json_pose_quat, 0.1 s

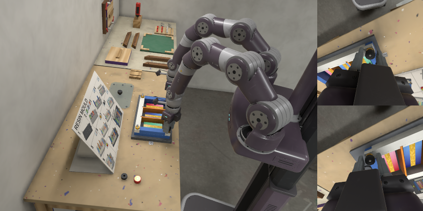R 467 -295 82, 0 0 -100, -3 100 0, 37. L 395 -40 83, 0 1 -100, 32 95 1, 37. Base. Camera 253 839 922, 18 -76 -62, -94 -31 11
{"right": {"position": [0.467, -0.295, 0.082], "rotation": [0.000, 0.014, -1.000, -0.002], "gripper": 0.037}, "left": {"position": [0.395, -0.040, 0.083], "rotation": [0.000, -0.160, -0.987, -0.005], "gripper": 0.037}, "base": [0.000, 0.000, 0.000]}

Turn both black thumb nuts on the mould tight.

{"right": {"rotation": [0.001, 0.033, -0.999, -0.002]}, "left": {"position": [0.395, -0.040, 0.082], "rotation": [0.001, -0.139, -0.990, -0.005]}}
